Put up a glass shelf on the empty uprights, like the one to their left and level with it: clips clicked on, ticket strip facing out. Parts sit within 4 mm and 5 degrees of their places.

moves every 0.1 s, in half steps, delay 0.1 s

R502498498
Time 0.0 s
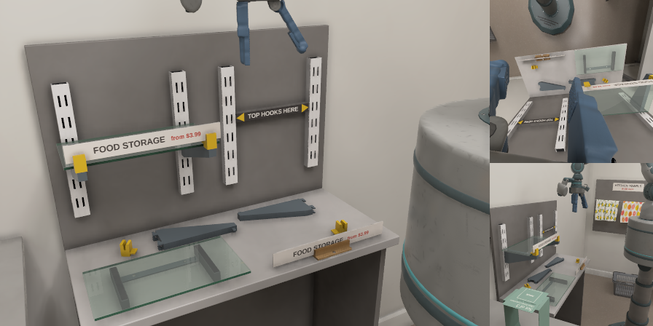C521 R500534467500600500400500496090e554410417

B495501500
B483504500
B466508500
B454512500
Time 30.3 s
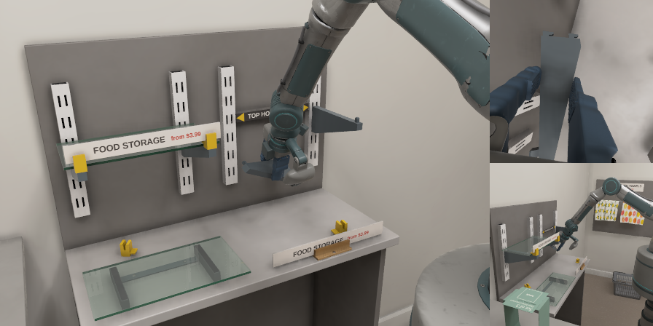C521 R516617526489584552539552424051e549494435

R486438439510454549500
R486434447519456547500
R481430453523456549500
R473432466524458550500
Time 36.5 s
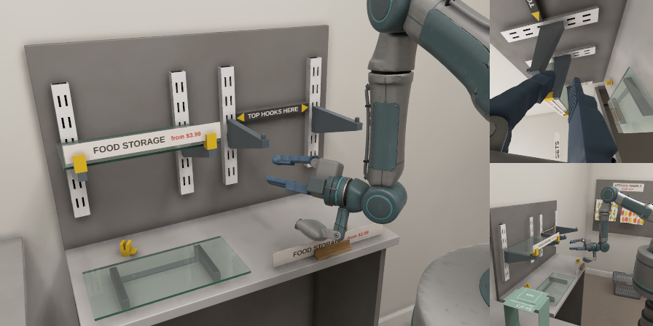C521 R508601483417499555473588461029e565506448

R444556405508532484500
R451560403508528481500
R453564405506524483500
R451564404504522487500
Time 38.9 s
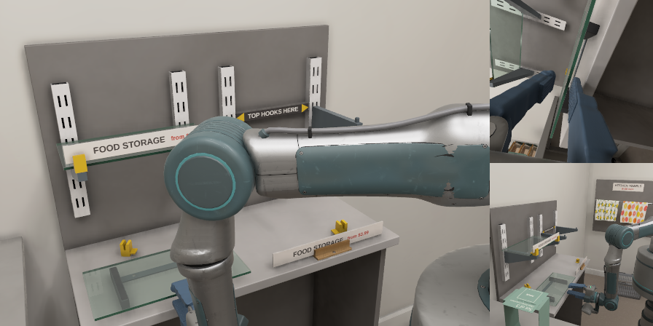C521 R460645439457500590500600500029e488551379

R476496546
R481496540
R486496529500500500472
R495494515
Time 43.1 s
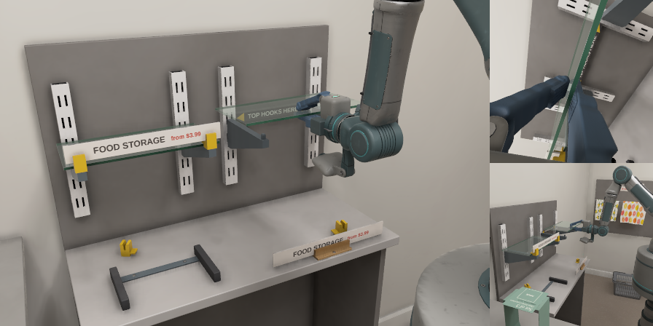C521 R530570510456501590501600499006e564476428

R511524559
R493516548
R484512532
R487514518
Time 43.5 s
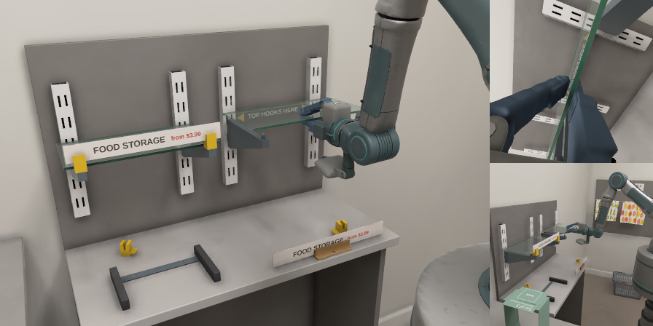C521 R532576523457501590501600499006e567484435

R495508506
hold
hold
hold
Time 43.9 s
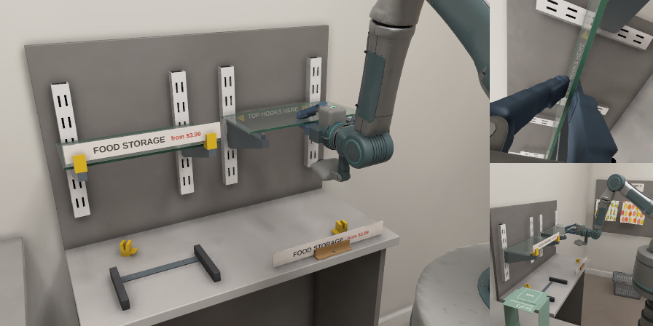C521 R531578524457501590501600499006e566487437

hold
R499500497506500505500
R498506499
R498512499507500503500
R500508500
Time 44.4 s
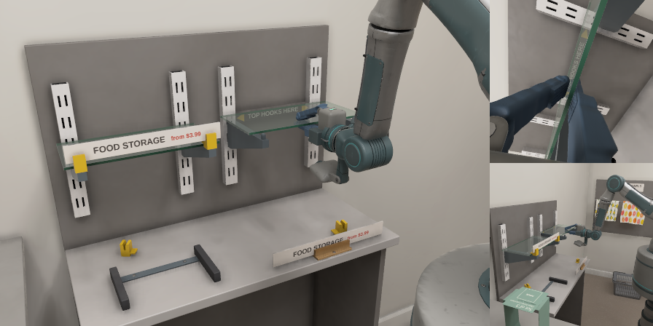C521 R530580525457499590500600501006e565491439

hold
R503498499500500500518
hold
hold
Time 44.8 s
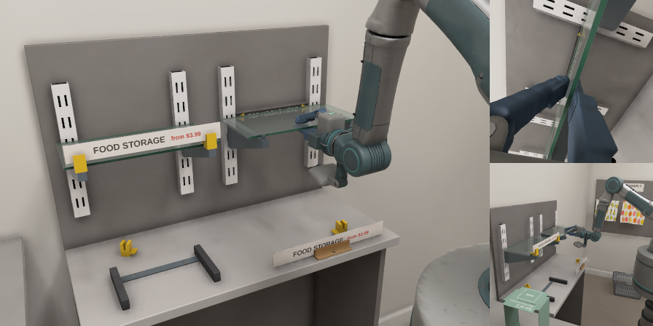C521 R530581525457499590500600501006e565491440

hold
hold
hold
R507502486
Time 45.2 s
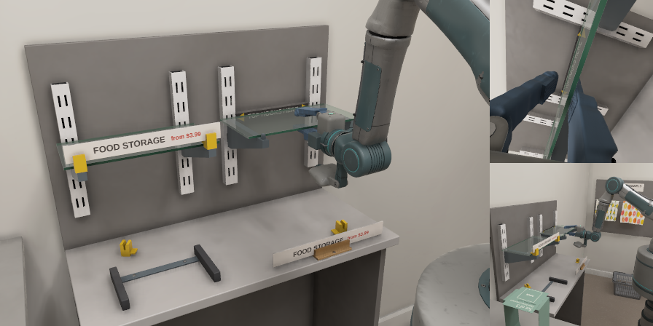C521 R530581525457498590500600502024e565492440

R513506473
R523508451
R524508436497496501511
R506508423486490498500
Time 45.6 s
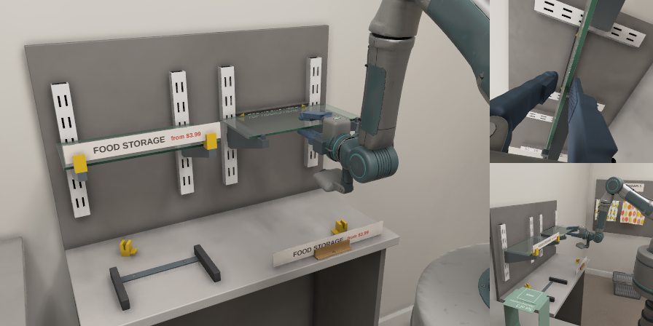C521 R533583518457498590500600502024e566492440

R479510414474482494500
R452514404461474489500
R438524393451468485500
R431536390449466476500
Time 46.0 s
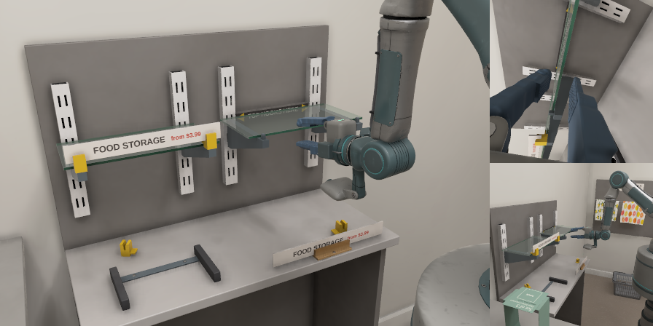C521 R528586501446518582506598482035e567483434

R429550391451466469500
R423564399455466466500
R421572408463468464500
R419578417469470463500
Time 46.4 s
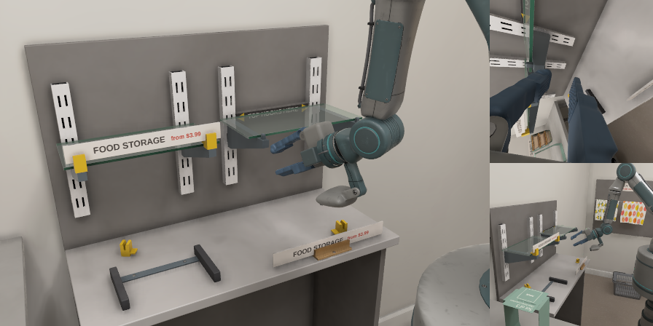C521 R513597480438553557532584456035e563471422

R417578422475472463500
R415580428479472462500
R415580436483472462500
R411580450489472460500
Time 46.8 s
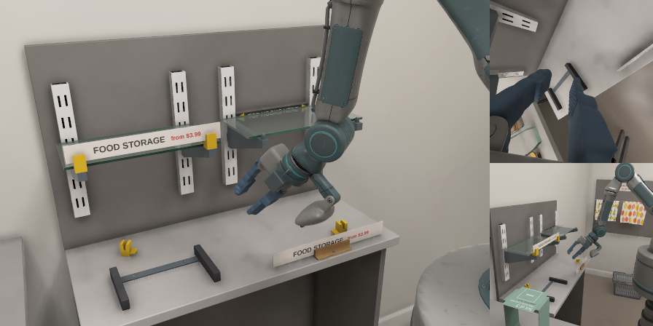C521 R496614466446576535560564453035e549474418

R408580462495472457500
R404578483503472456500
R402572501508472457500
R402560518515476459500
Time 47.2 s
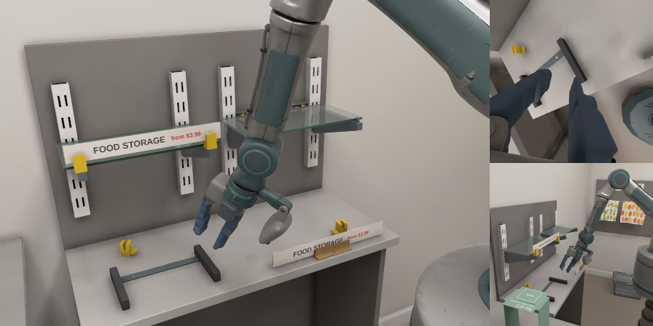C521 R477630461466590525584542466035e531484415

R402548531521478463500
R400536548530482465500
R397526558534484468500
R394512562540488471500
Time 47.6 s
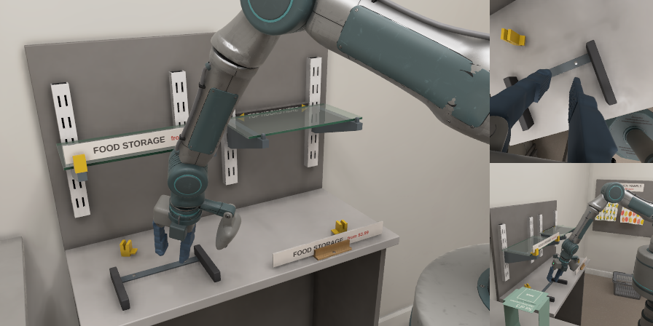C521 R457640468486592536596521484035e514502412

R397502560545492471500
R404490553547496477500
R412482546548498481500
R430478539543500486500
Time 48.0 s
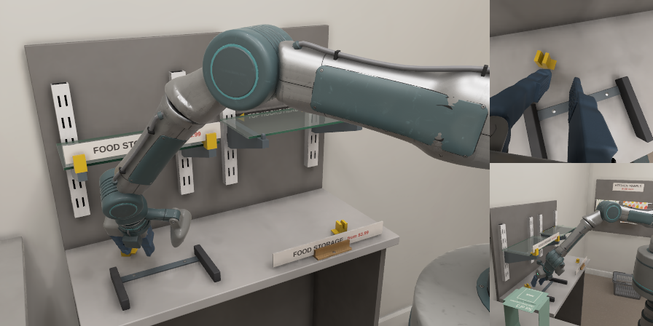C521 R436641480501580560600505492035e500525406

R451482530537502490500
R474490524526502496500
R492500521516502499500
hold
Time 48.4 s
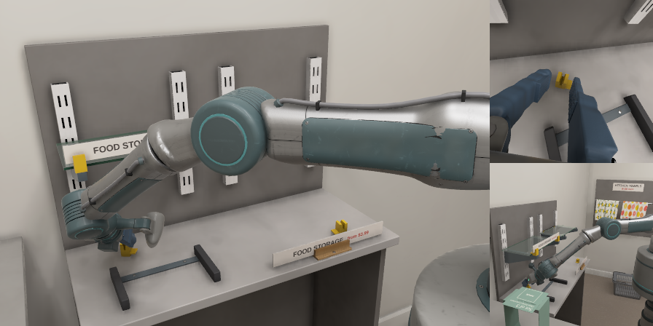C521 R426638485507565576600500491035e496546400

R505500506
hold
hold
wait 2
R501506510500498500500
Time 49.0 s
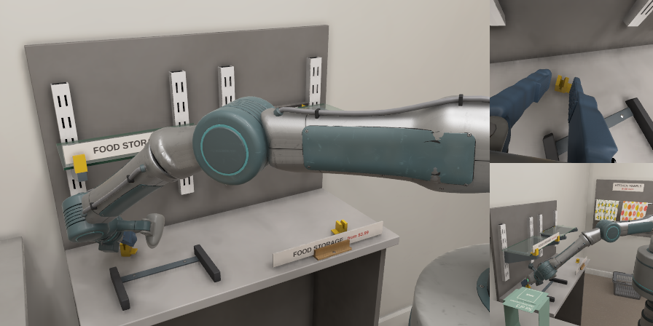C521 R426639487507564577600500491035e496550401

R500514522
R503522528
R500518526
R501510514
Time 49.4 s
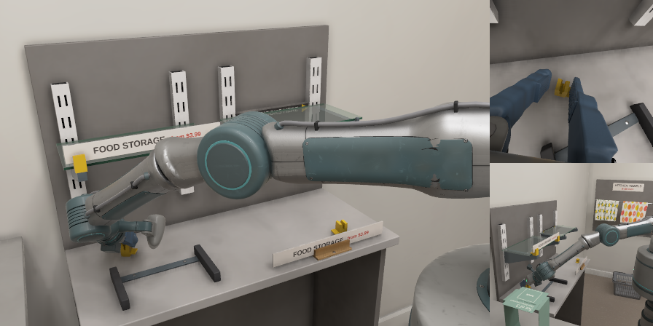C521 R426642491507564577600500491035e497557402

hold
hold
R504494498500498502465
hold
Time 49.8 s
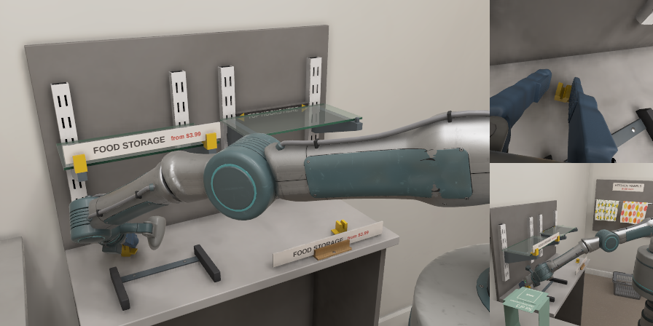C521 R426644493507564577600500491035e498564402

R506494498500500500500
hold
hold
hold
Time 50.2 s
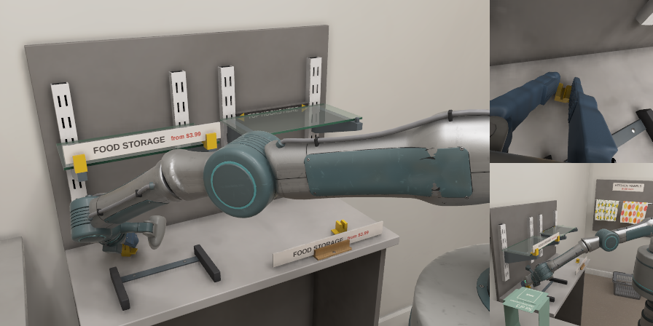C521 R425644493507564577600500492021e498564403

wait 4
R508496495
hold
hold
hold
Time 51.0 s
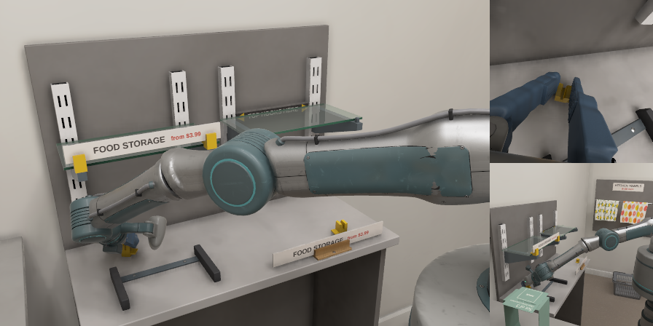C521 R426644493506564577600500492021e498563403

R506490496500498498500
R507482493500496496500
R511474485497490492500
R519470477493486486500
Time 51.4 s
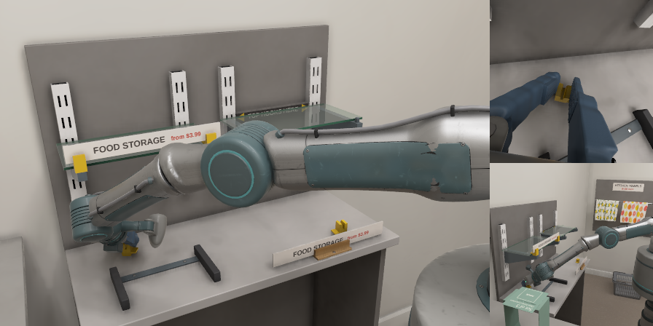C521 R426642492506564577600498494021e498560403

R531468465490480480500
R544468456487476475500
R557468443485472472500
R569470435484472472500
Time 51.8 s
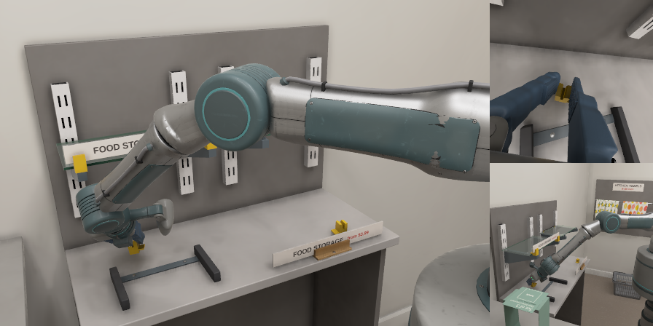C521 R434636484504569572598482513021e497532402

R584470428481472473500
R593468426480472475500
R601460428479468479500
R606454435478466482500
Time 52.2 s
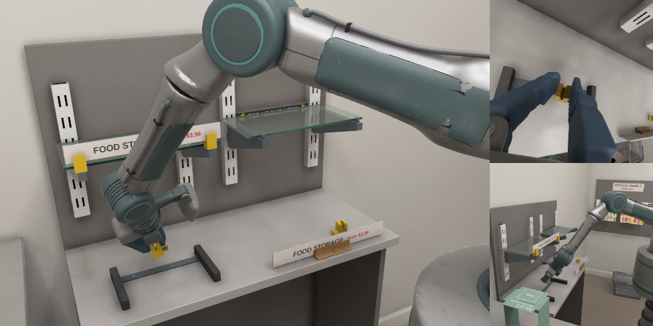C521 R451630470501577564588469536021e504507400

R607444447475462490500
R603436459473458499500
R591424476470454513500
R576412494469452523500
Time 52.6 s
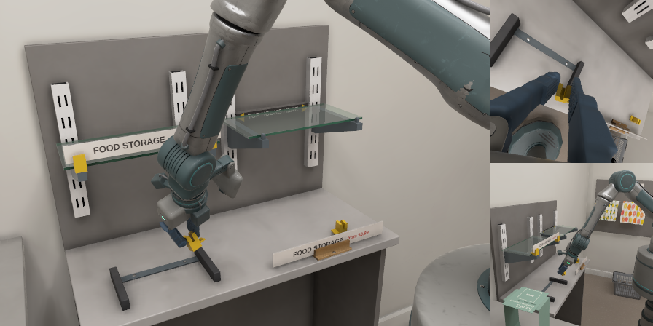C521 R471618461485587548573477565021e522482401

R562400515470452530500
R556392527475452533500
R558392532478452531500
R564392532480450528500
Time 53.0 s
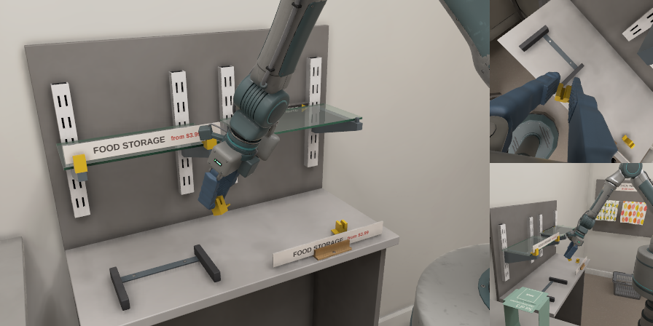C521 R483598465455587522549503587021e547466406

R568394536485444525500
R569398546491440525500
R556408561498440525500
R542420577504440526500
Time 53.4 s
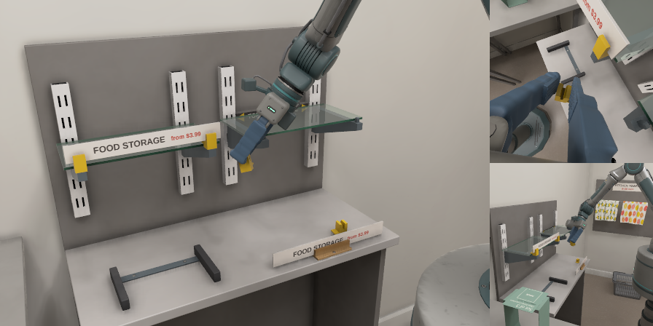C521 R494581471440580497515515598021e560463410

R528436588512440528500
R523448594516444530500
R524468584516452528500
R525484568515460524500
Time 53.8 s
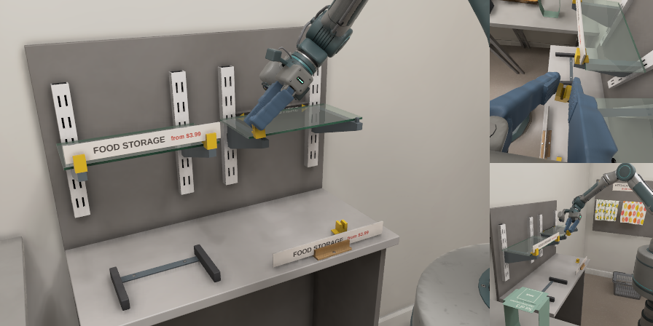C521 R501569490432569475470505595021e567476428

R518502546512474517500
R509510527507486509500
R501510512
hold
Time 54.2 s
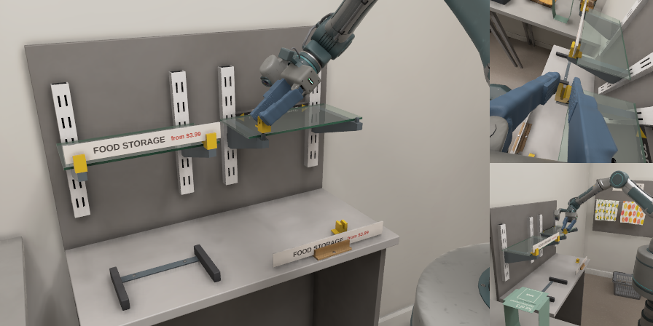C521 R503570496430565469458498591021e568483434

hold
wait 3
R500498500
R498498499
hold
